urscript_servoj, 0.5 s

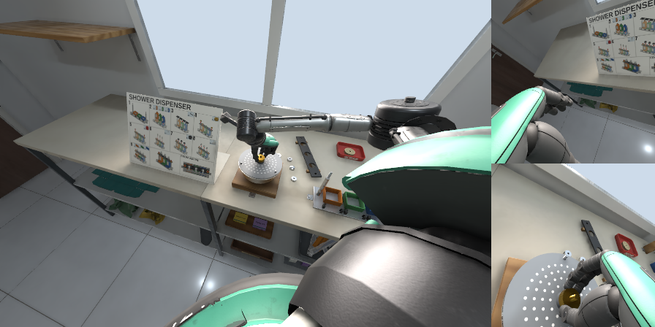R joints 70 65 -84 115 45 -103 124, 433 -334 119, 1 0 -100, 28 -96 0, 21, tips 15 29 124, 23 64 125, 6 67 125, -10 43 56, -22 42 51. L joints 89 66 -53 132 79 -100 60, 381 197 391, 0 0 -100, -100 0 0, 96, tips 15 12 123, 21 -106 124, 4 -106 125, -13 -107 122, -28 -104 102. Torso joints 356. Base. Head -32 45. Camera 83 -42 554, 58 -37 -72, -53 -85 2
servoj([1.2251, 1.1312, -1.4618, 2.0136, 0.7878, -1.7899, 2.1561]) # right
rq_move(199) # right
set_thumb([0.015, 0.029, 0.124]) # right
set_index([0.023, 0.064, 0.125]) # right
set_middle([0.006, 0.067, 0.125]) # right
set_ring([-0.010, 0.043, 0.056]) # right
set_little([-0.022, 0.042, 0.051]) # right
servoj([1.5616, 1.1512, -0.9203, 2.3108, 1.3806, -1.7518, 1.0539]) # left
rq_move(0) # left
set_thumb([0.015, 0.012, 0.123]) # left
set_index([0.021, -0.106, 0.124]) # left
set_middle([0.004, -0.106, 0.125]) # left
set_ring([-0.013, -0.107, 0.122]) # left
set_little([-0.028, -0.104, 0.102]) # left
set_torso([0.356])
set_base([0.000, 0.000, 0.0000])
set_head([-0.5566, 0.7848])

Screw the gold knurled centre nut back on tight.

servoj([1.2047, 1.0008, -1.3995, 1.8410, 0.9287, -1.9940, 2.4742]) # right
rq_move(239) # right
set_thumb([0.017, 0.048, 0.118]) # right
set_index([0.023, 0.054, 0.122]) # right
set_middle([0.006, 0.058, 0.121]) # right
set_ring([-0.011, 0.043, 0.055]) # right
servoj([1.5594, 1.1547, -0.9203, 2.3151, 1.3811, -1.7494, 1.0558]) # left
set_torso([0.357])
